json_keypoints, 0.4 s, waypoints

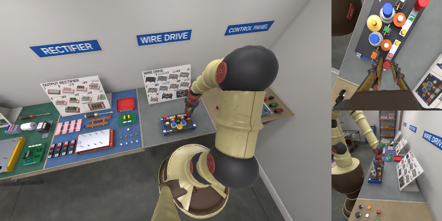R 436 -103 948, 0 0 -100, 87 49 0, 25. Base. Camera 42 176 1730, 50 -12 -86, -23 -97 0
{"arm": {"points": [435.5, -102.8, 1068.2, 416.4, -114.0, 948.1, 455.4, -91.9, 948.2]}, "base": [0.0, 0.0, 0.000]}

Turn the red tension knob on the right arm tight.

{"arm": {"points": [434.9, -102.7, 1067.6, 417.1, -97.0, 947.6, 452.8, -109.4, 947.7]}, "base": [0.1, -0.1, 0.000]}
